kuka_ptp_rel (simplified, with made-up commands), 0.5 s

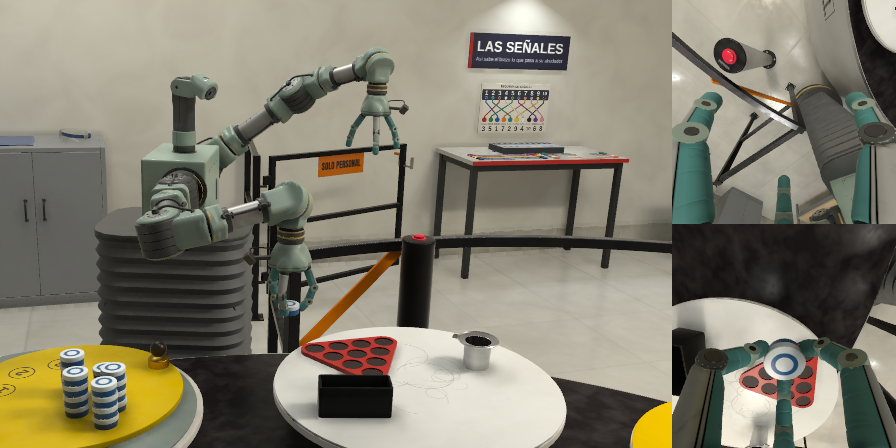R joints 96 89 -82 109 -132 129 80, 344 -517 232, 0 0 -100, 26 96 0, 40, tips 0 -28 146, 25 14 146, -24 14 146. L joints 131 5 -117 39 -100 139 -112, 560 102 501, 0 0 -100, 0 -100 0, 142, tips 0 82 147, 71 -41 147, -71 -41 147. Torso joints 336. Base. Camera 394 -2067 837, 3 97 -26, 100 -2 4

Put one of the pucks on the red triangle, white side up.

R: PTP_REL {A1 -0.07, A2 -18.24, A3 -2.04, A4 -13.16, A5 0.34, A6 -3.14, A7 6.89}
R: GRIP(25.2)
L: PTP_REL {A1 0.04, A2 0.22, A3 0.29, A4 0.57, A5 0.06, A6 -0.32, A7 0.60}
